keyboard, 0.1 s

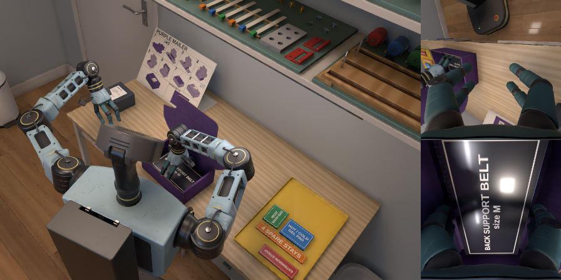R -38 1222 956, 0 100 0, -70 0 -72, 112, tips 18 -75 126, 19 74 126, -19 75 126, -19 -75 126. L -329 1084 1100, 36 86 -36, -62 51 60, 61, tips 19 39 131, 19 -38 131, -19 -38 131, -19 38 131. Base. Camera 2031, 6 73 68, 100 -8 0

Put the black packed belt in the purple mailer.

R> d6 r25 s5
